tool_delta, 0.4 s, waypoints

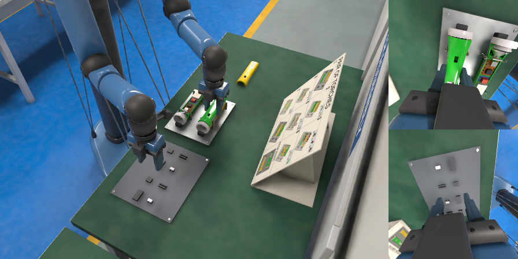R -148 839 607, 0 100 0, -88 0 48, 50. L 49 884 866, 0 100 1, -88 0 48, 35. Base. Camera 940, -2 75 66, 100 2 0

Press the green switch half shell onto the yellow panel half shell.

R500500500 L501500507500500500488 B500500500
